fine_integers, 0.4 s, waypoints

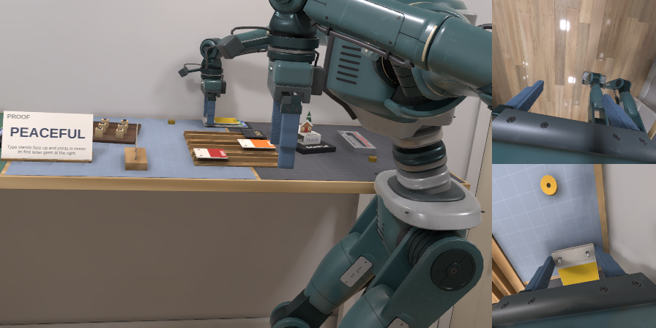R 379 -683 843, 0 0 -100, 13 -99 0, 75. L 276 366 1044, 0 0 -100, 0 -100 0, 110. Base. Camera 379 1194 1264, -6 -96 -29, -100 4 8
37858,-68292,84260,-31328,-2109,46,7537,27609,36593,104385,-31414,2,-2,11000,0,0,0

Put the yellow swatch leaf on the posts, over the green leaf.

37852,-68318,84123,-31325,-2104,48,6759,27608,36599,104381,-31414,2,-1,11000,-4,14,0
